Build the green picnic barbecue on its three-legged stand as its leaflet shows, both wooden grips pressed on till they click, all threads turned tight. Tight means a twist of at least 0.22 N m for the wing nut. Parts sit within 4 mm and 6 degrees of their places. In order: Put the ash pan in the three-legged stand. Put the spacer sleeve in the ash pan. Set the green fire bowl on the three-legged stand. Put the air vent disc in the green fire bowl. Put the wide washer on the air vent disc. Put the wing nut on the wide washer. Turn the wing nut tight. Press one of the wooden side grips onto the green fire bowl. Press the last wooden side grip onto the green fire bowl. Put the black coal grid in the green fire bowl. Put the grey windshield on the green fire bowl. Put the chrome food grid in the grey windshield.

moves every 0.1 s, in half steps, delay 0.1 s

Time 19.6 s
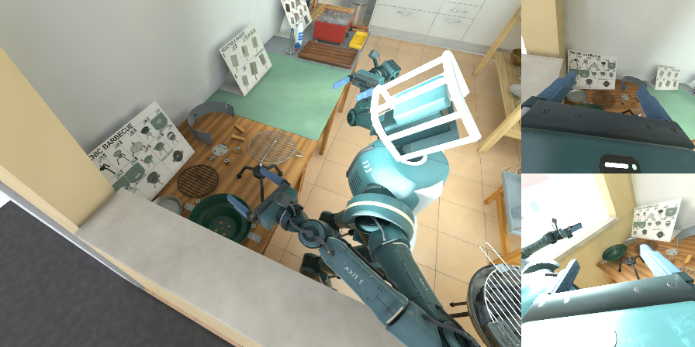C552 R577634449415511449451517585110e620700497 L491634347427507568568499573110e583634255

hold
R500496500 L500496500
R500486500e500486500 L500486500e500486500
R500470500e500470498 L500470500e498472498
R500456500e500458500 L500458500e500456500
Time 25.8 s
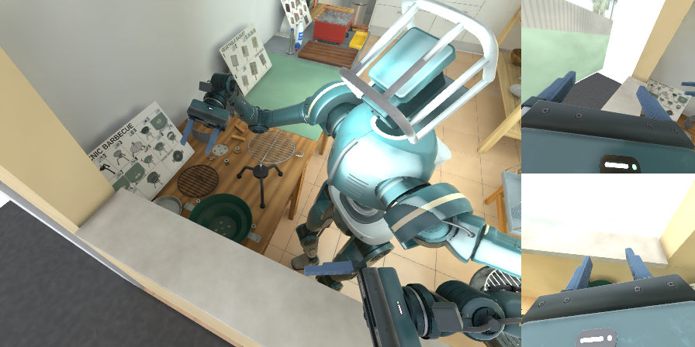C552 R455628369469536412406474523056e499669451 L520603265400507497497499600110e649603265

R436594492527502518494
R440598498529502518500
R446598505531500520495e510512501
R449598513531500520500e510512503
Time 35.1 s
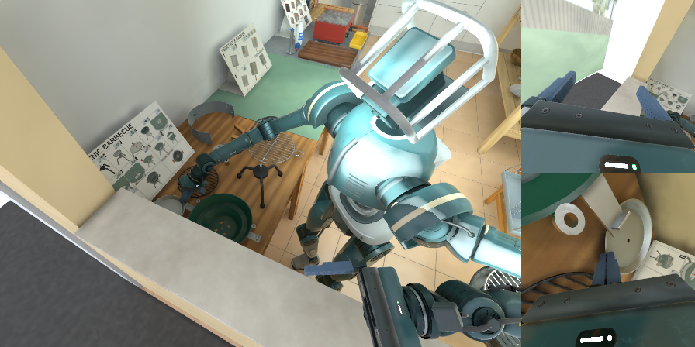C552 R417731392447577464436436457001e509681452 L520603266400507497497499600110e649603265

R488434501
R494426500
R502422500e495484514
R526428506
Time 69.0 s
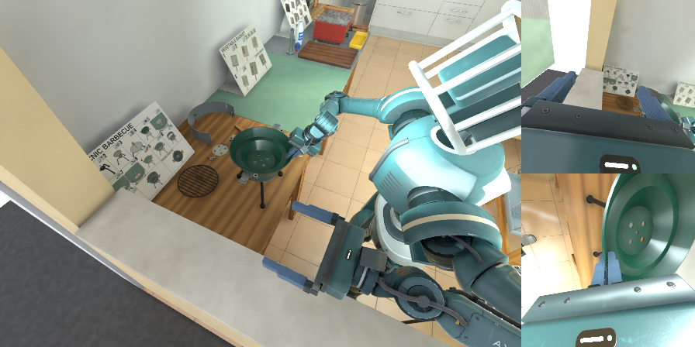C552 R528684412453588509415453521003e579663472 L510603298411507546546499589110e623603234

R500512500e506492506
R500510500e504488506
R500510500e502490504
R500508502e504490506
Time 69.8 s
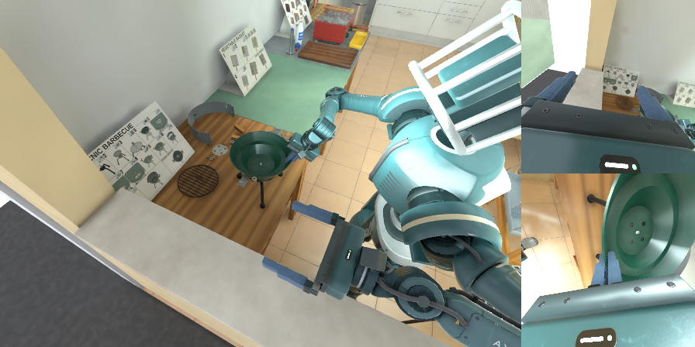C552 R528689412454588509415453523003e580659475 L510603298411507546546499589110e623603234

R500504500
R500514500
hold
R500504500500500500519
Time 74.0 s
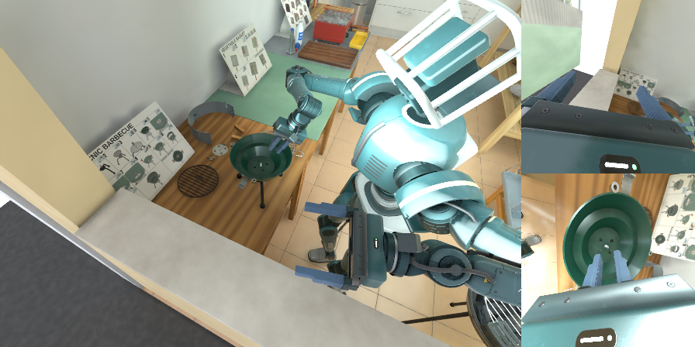C552 R513672412453588497412453499022e538641487 L519603296403507522522499598110e644603262

R441500575514480497500
R435500580516478495500
R435500580516476495500
R435500582516476497500
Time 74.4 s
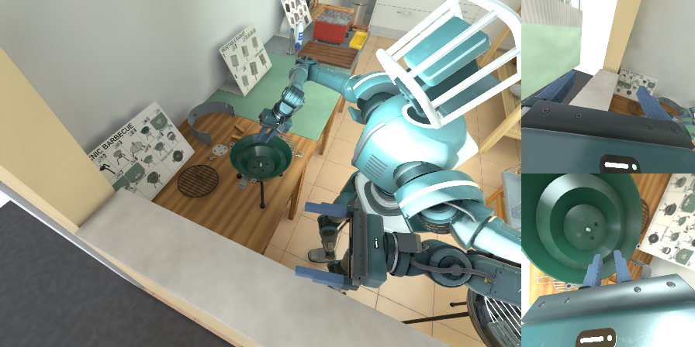C552 R501672427455590500412456482022e547637497 L519603296403507522522499598110e644603262

R435500582516478497500
R435500582516478495500
R435500580516476495500
R433502582516476497500
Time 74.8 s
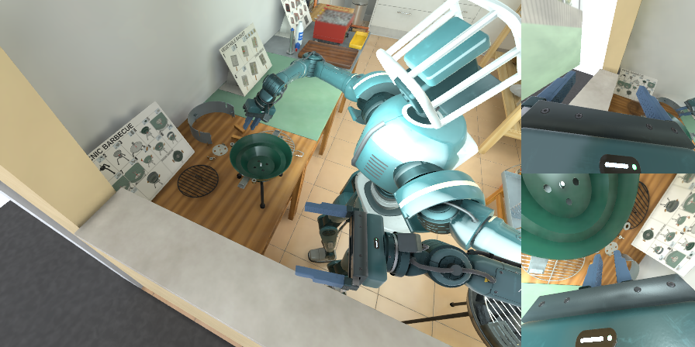C552 R487672444458591503415462463022e553636502 L519603296403507522522499598110e644603262

R435506580518476495500
R437520578518474495500
R440536572518472495500
R448556565518472493500
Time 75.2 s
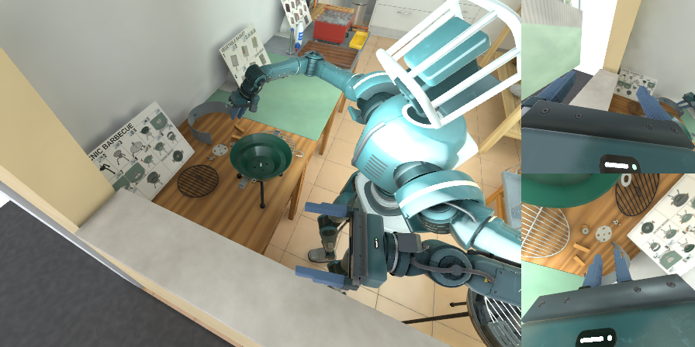C552 R473674461461592506423470444022e554635502 L519603296403507522522499598110e644603262

R457574551518472493500
R468590538518472495500
R476598529518474495500
R483600523516474493500
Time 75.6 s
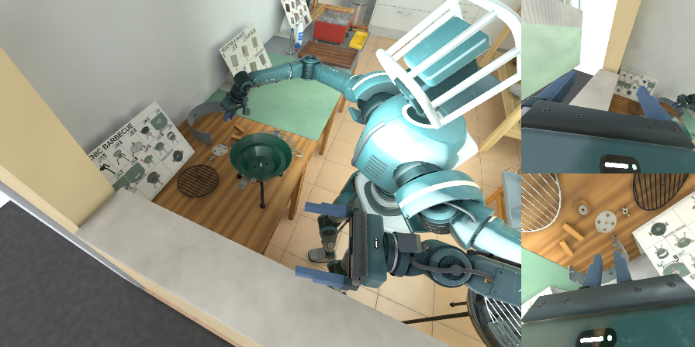C552 R463689472463592510435482426022e551639500 L519603296403507522522499598110e644603262

R485600519514476493500
R485598519514476495500
R485592519514478495500
R487574515510482495500
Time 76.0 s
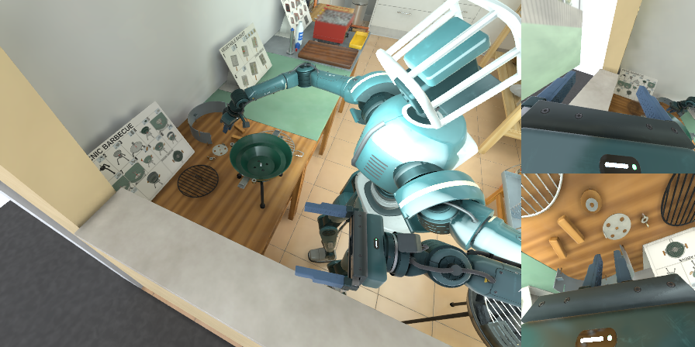C552 R459710477465593514449493414022e548646496 L519603296403507522522499598110e644603262

R491552509506488496500
R496526506504494498500
R500508500502498500500
hold
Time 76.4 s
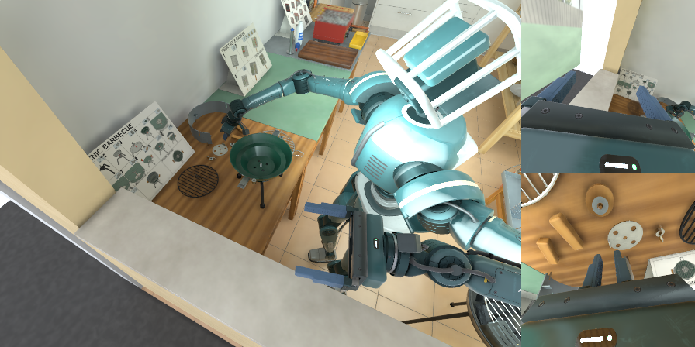C552 R457721480467593516457500410022e545650492 L519603296403507522522499598110e644603262

hold
hold
R492520502
R484542501500498500500
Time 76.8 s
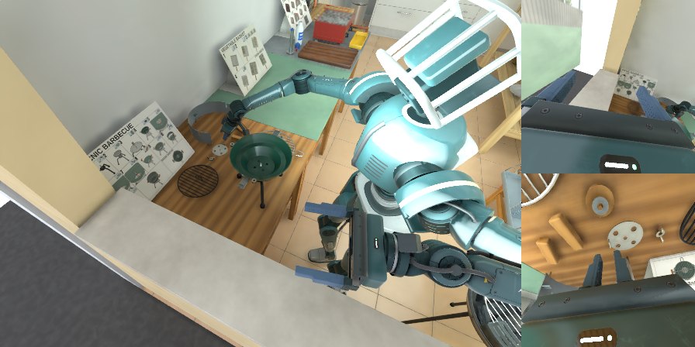C552 R458721479466593516457500410022e545650492 L519603296403507522522499598110e644603262

R478554501
R480550503502498500500
R484542505
R488532505
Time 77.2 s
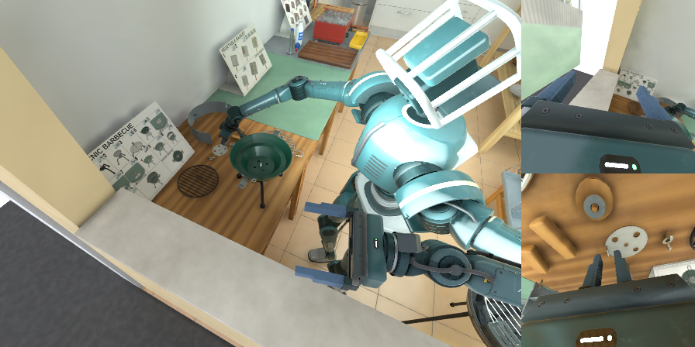C552 R454731480466593516458500409022e541655486 L519603296403507522522499598110e644603262

hold
R498506500
hold
hold
hold
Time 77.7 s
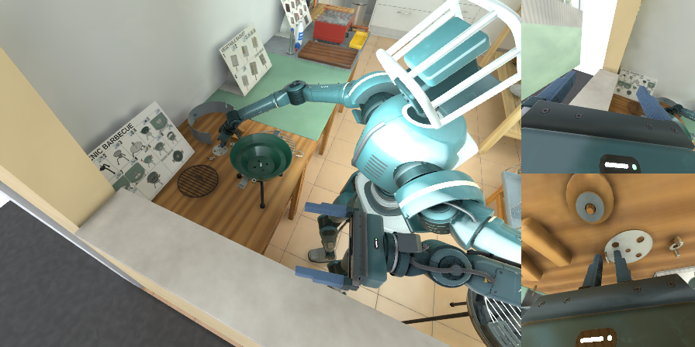C552 R452736481466593516458500409022e540657483 L519603296403507522522499598110e644603262

R500500500500500500478
hold
hold
hold
hold
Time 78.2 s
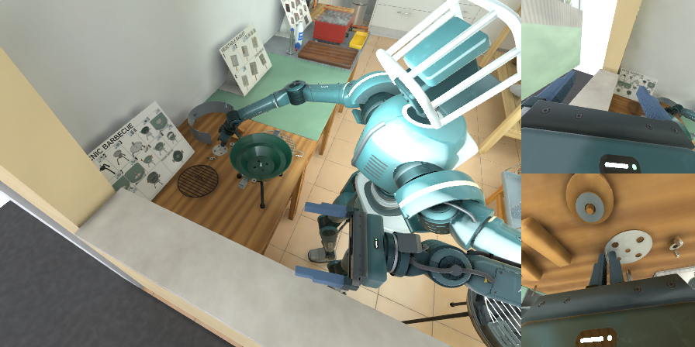C552 R452736481466593516458501409003e540657483 L519603296403507522522499598110e644603262

hold
hold
hold
R502476502
R506448502
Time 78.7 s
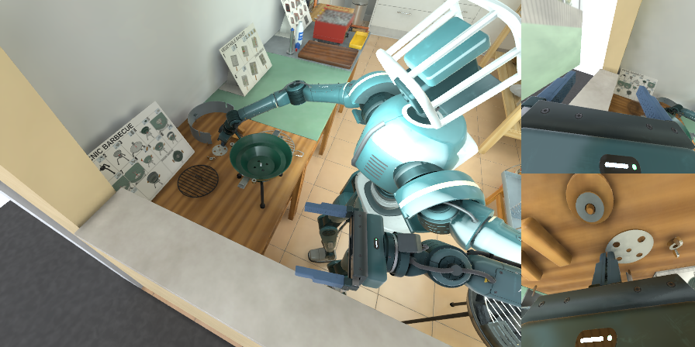C552 R452736481466593516458500409002e540657483 L519603296403507522522499598110e644603262

R516422505
R528410508
R535404512
R537400512
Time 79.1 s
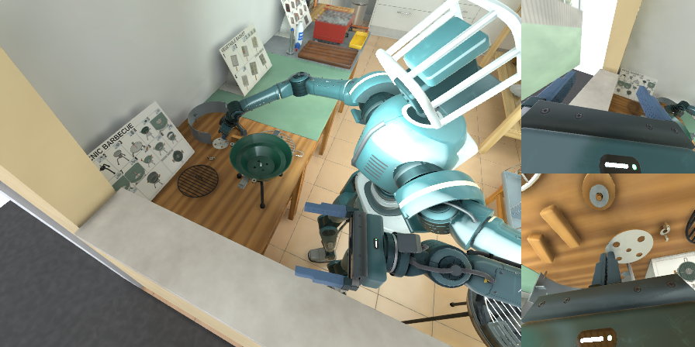C552 R455721482466593516458501409002e544650491 L519603296403507522522499598110e644603262

R539398510498502500500
R539398510
R539398512
R541398511
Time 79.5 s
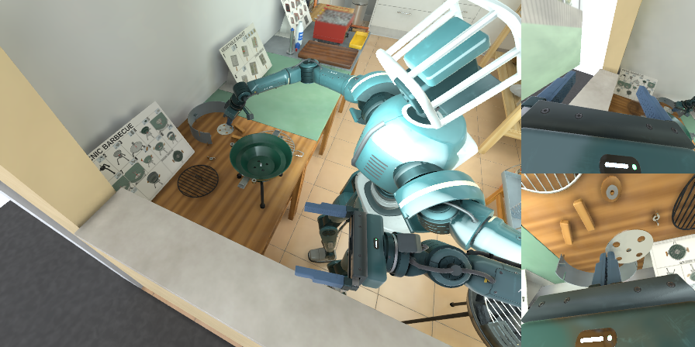C552 R463700484466593516458500409002e553641501 L519603296403507522522499598110e644603262

R544400505
R548404497
R559416478
R567432458500502500500
